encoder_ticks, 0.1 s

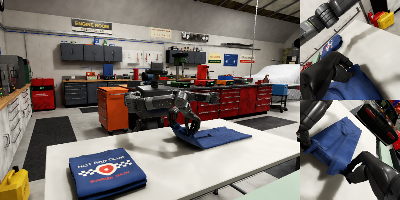R joints 101 20 -80 61 111 -79 -49, 597 -51 920, 0 -8 -100, 0 100 -8, 3, tips 16 33 125, 21 52 126, 8 51 126, -13 49 122, -28 49 109. L joints 101 29 -82 110 101 -56 -10, 405 -52 920, 0 -9 -100, 0 100 -9, 3, tips 15 -36 124, 24 -55 126, 4 -53 126, -13 -49 123, -27 -49 110. Torso joints 183. Base. Camera 1440 -761 1287, -88 45 -16, 46 89 1
3203,2278,1139,2742,3313,1150,1486,3,16,33,125,21,52,126,8,51,126,-13,49,122,-28,49,109,3192,2373,1116,3298,3193,1408,1933,3,15,-36,124,24,-55,126,4,-53,126,-13,-49,123,-27,-49,110,183,0,0,2048

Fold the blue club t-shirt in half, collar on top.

3241,2241,1126,2708,3331,1138,1500,0,20,71,107,19,30,116,5,40,120,-13,47,121,-28,49,109,3204,2412,1149,3310,3237,1385,1911,0,20,-71,107,19,-35,116,5,-41,120,-13,-47,122,-28,-49,110,183,0,0,2048
